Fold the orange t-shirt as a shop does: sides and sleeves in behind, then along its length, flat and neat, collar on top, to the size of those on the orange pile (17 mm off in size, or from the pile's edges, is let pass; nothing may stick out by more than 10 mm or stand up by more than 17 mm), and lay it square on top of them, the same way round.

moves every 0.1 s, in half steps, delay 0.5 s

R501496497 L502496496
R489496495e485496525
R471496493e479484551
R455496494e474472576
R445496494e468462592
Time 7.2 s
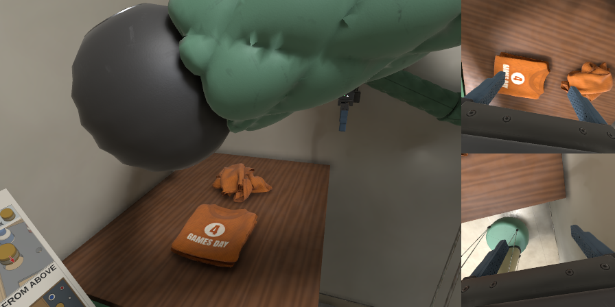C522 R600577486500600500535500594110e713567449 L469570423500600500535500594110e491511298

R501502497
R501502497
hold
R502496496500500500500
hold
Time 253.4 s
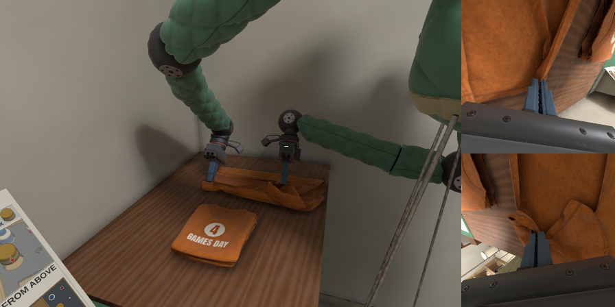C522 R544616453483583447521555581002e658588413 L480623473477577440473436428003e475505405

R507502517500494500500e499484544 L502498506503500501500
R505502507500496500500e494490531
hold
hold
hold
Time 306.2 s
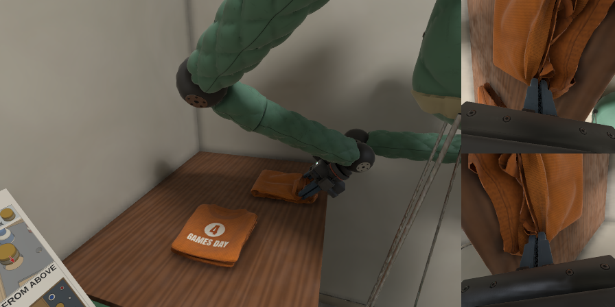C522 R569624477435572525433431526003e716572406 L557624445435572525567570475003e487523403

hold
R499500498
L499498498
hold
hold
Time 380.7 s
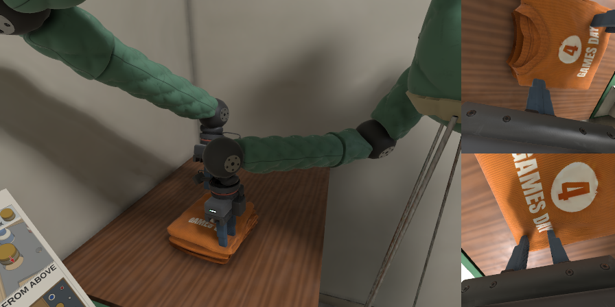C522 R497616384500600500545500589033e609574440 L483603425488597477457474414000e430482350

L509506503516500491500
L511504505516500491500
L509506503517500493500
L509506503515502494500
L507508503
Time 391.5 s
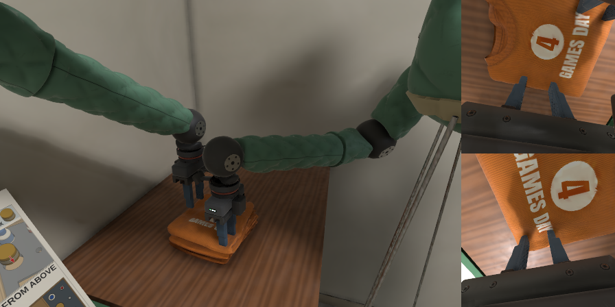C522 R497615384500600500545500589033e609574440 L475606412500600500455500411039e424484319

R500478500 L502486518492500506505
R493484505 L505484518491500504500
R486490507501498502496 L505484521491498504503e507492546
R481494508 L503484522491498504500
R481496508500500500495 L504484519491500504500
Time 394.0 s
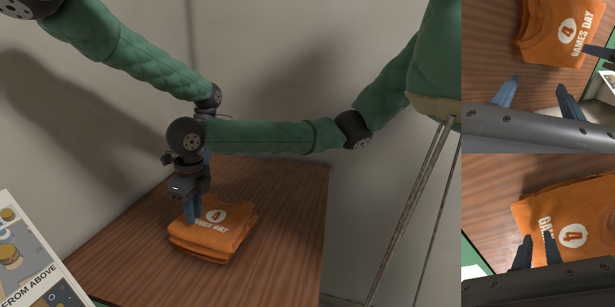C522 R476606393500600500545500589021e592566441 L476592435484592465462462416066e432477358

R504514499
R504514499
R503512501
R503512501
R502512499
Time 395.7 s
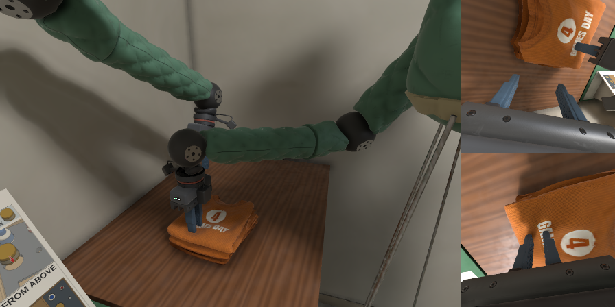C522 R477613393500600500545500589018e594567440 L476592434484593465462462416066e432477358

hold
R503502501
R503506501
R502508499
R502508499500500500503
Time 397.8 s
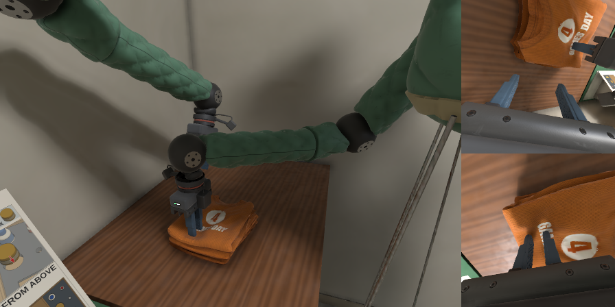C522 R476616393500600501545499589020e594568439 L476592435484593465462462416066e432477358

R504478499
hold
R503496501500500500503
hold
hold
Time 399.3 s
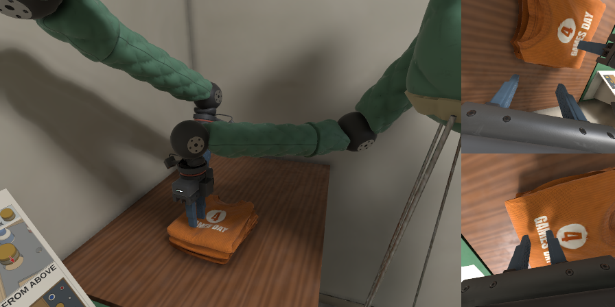C522 R479608393499600498545502589028e595568440 L476592434484593466462462416066e432477358

R531478510491498504500
R530478509491498504506
R531480510492498503500e526498521
R530480509492498503505
R530480511492500503500
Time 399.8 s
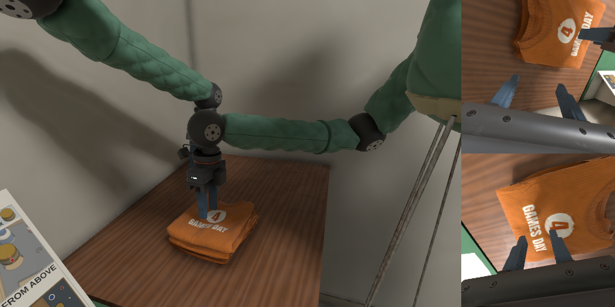C522 R485604395496600492544509590039e604570444 L476592435484593465462462416066e432477358

R528480510493500505505
R527480508493498505500
R526482506492498503504
R523486506494500502500
R521488505497500502500
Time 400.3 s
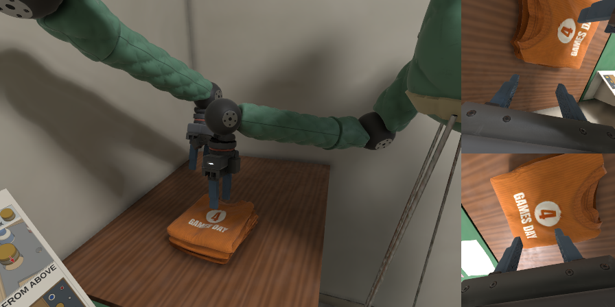C522 R494599398492598483542518589057e613570449 L476592435484593465462462416066e432477358

R512490504497500502500
hold
hold
hold
hold
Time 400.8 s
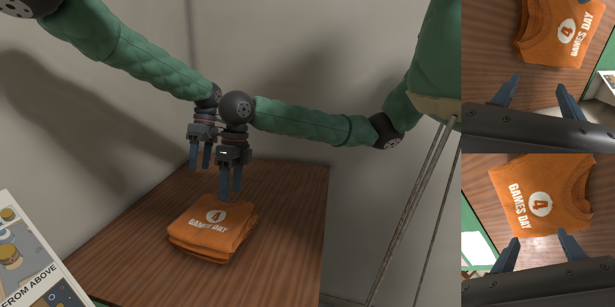C522 R500594401490597478541525588066e621571451 L476591434484593465462462416066e432477358

R508504490503500498494 L495504489506500498495
R514510481508500497489 L488512479509500496490
R515512475508500497500 L483516475511500495500
R513512477508500497491 L484514477511500495495
R514514478508500497500 L483514475511500495500
R515514480508498497495 L484516477513500494494
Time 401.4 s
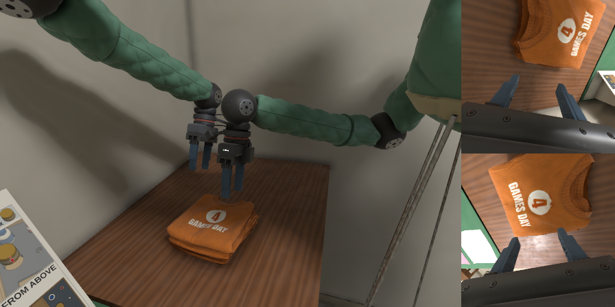C522 R500594401489597477540526588066e623571452 L476592434484593465462462416066e432477358

R517512479507498495500 L485516479514500495500
R515512480509500496495 L485514479512500497495
R514514478509500496500 L485514479511500495500
R514514478508500497495 L484516477511500495495e494508463
R514512478508500497500 L483516475511500495500
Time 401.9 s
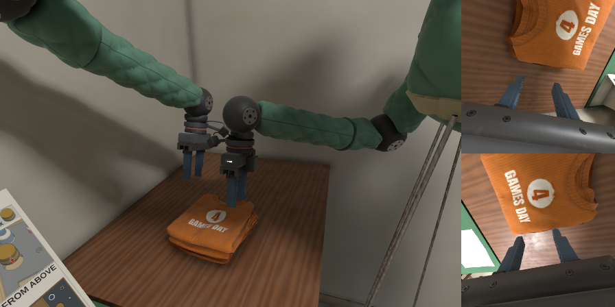C522 R503598395492598484541518589050e622573449 L471596428489596475460472413051e428479345

R514512478508500497494 L484514477511500495495
R514514478507500495500 L484514477511500495500
R514514478507500495495 L484516477514500495495
R514514478508500497500 L484516477514500495500
R514514481508500497500 L485516479511500495500
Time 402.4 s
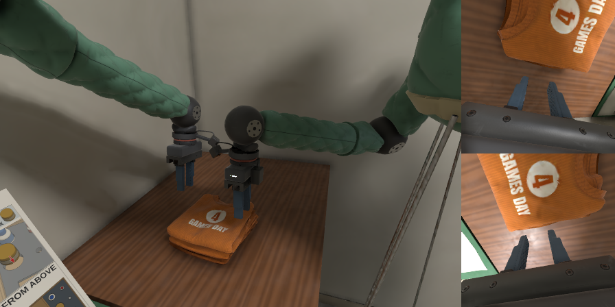C522 R507602390496599491541510591035e621574447 L466601422494599486459484410035e425480332

R509516489 L492516488
R503520498502500499500 L499520496
R504524502 L504522499
R503522501e495498503 L504522499
R502522499 L504522499
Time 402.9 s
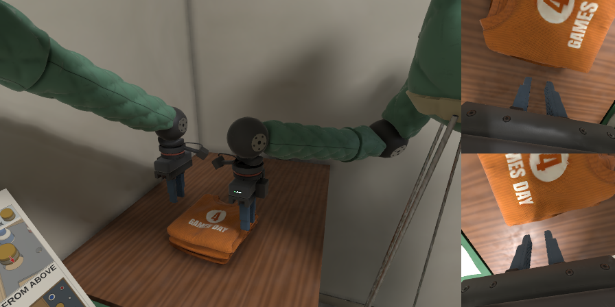C522 R509606384499600497541503591024e620575443 L461606417498600496458496409025e424482319

R500522500 L504522499e504512517
R501522502 L503522498
R503520501 L503520498
R503512501 L504512499
R502502499
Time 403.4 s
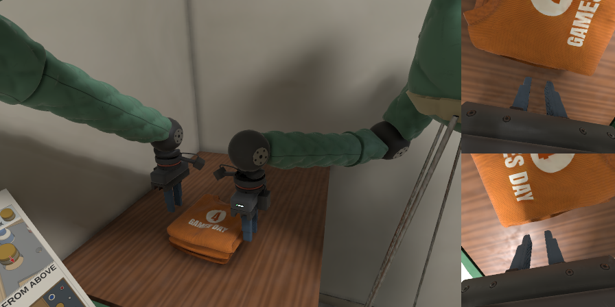C522 R511613382500600500541500591024e620576442 L459612414500600500458500409025e424486317

R500498500 L506496498
R497498502 L509498496
R495496503 L511498495
R494496502 L512496497
R496498501 L511496498
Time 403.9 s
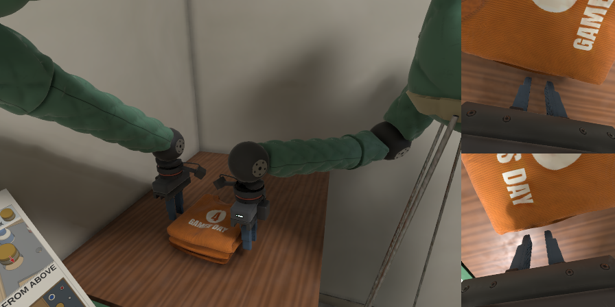C522 R510619382500600500541500591024e621576442 L460618414500600500458500409025e425488319

R497498502 L511498498
R495496503 L511498495
R495496503 L511496495
R495498503 L509496496
R494498502 L511498498
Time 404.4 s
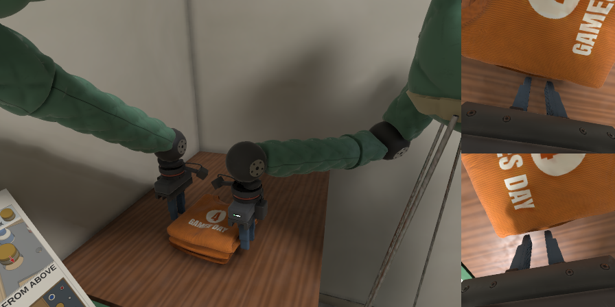C522 R509619383500600500541500591024e620576441 L461618414500600500458500409025e425489319

R494496502 L512498497
R497496502 L512496497
hold
hold
R502498499
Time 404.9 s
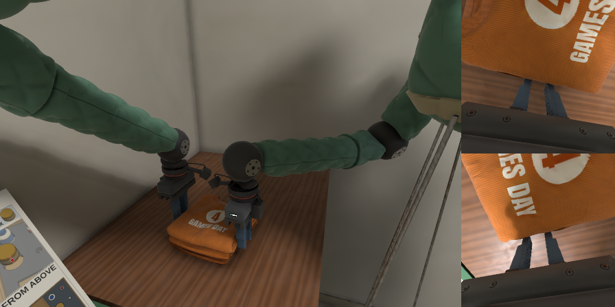C522 R507619384500600500541500591024e618576441 L463618413500600500458500409025e425489319

hold
hold
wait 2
R506496498 L497496502
R512496497 L492496503
R515496494 L491496504
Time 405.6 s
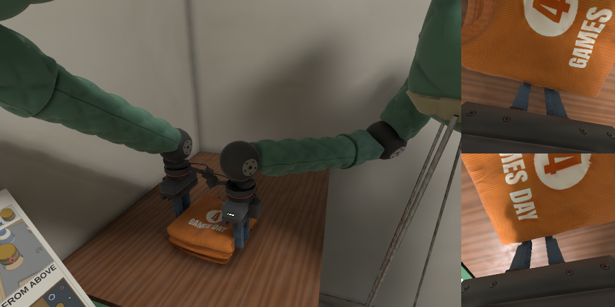C522 R506619384500600500541500591024e617575441 L465618412500600500458500409025e425489318

R515494494 L491494504
R515494494 L489494505502500499500
R514494495499502503503 L489494505502500499503
R512484499 L495484506
R509472503500500500506 L500470510501500502505
R508468504 L502464511
R508466502500500500503 L502464511500500500503e497484514
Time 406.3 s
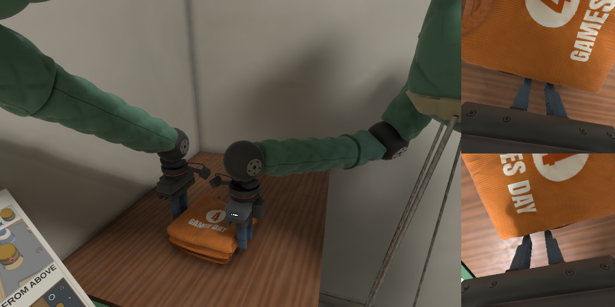C522 R508618383500600500541500591024e619576441 L463618413500600500458500409025e425489318

R508466502 L501466509
R506468505500500500511 L502466511498500501511
R503466508494500502500 L506466515495500503500
R501466512489500505511e504492517 L512466521489500505511
R500466514486500507500 L514466524487500506500
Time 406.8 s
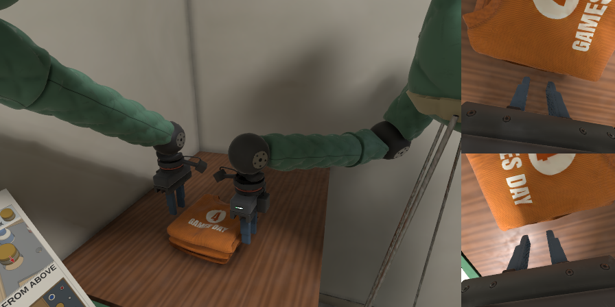C522 R510613383499600500542500591030e621576442 L461613416500600501458501409030e425486318

R499466516484500509511 L515464526487500506511
R499468513486500507500 L515466521487500506500
R498466511486500507511 L513464523487500506511
R498466511485500506500 L513464523487500506500
R499468513485500506507 L514468520486500505507
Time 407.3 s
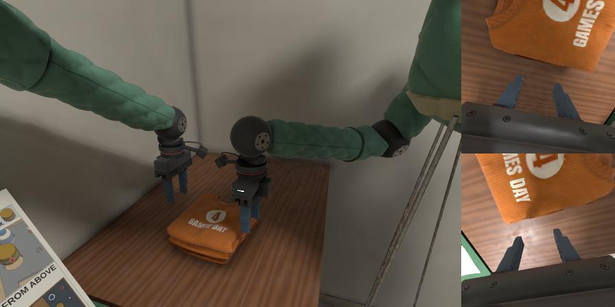C522 R511605385498600496542505591055e622575445 L461605419498600497458496409055e424482322

R501472512489500505500 L512470521489500505500
R501476512492500506506 L509472520491500504507
R501480509492500506500 L509474516491500504500e508488540
R501480509491500504507 L510474515491500504506
R501478509492500503500 L511474517492500506500
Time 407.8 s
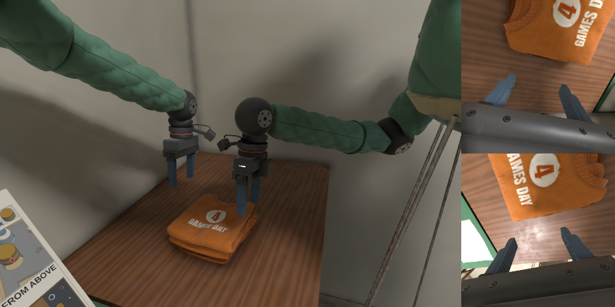C522 R510597388492598483541519589077e626574447 L464597426493599486459485410077e425478334

R501478509493500505507 L509474516493500505507
R501480509492500506500 L509474516492500503500
R502480511491500504506 L509474516491500504506
R502480511492500503500 L509474516491500504500
R501482509492500503500 L509476516492500503500
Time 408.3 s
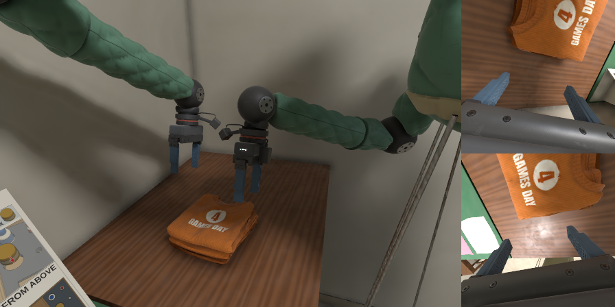C522 R509590392487595472540531586097e630574449 L467589431489596475460473413097e427474344

R502486506 L507484510495500503500
L504492502
hold
hold
hold
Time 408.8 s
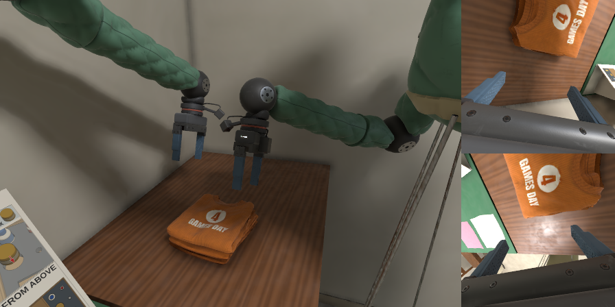C522 R509585394484593466539538584110e632574450 L468584435486594469461466415110e429471352

hold
hold
hold
hold
hold
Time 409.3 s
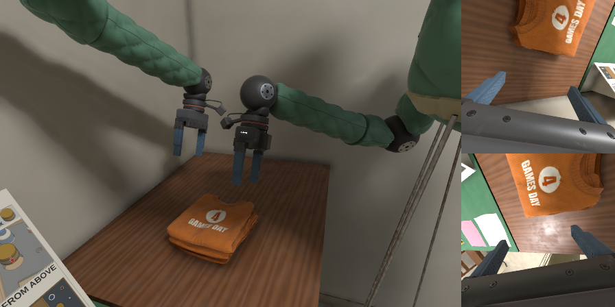C522 R509584395483591463538540583110e632574450 L469581437484593466461463416110e430470354

hold
hold
hold
hold
hold
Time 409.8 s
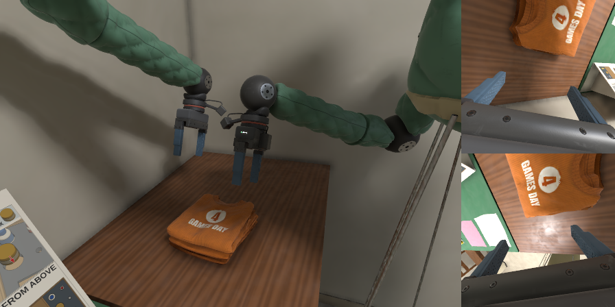C522 R509584395483591463538540583110e633574450 L469581437484593466461463416110e430471355

hold
hold
hold
hold
hold
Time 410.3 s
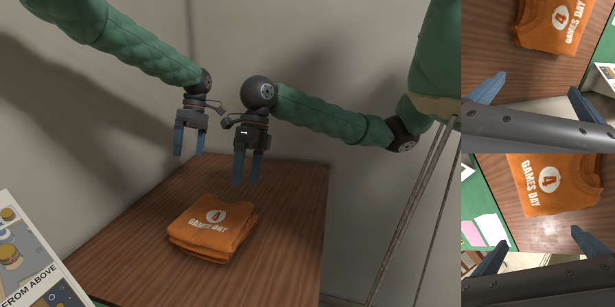C522 R509584395483591463538540583110e632574450 L469581437484593466461463416110e430471355

done
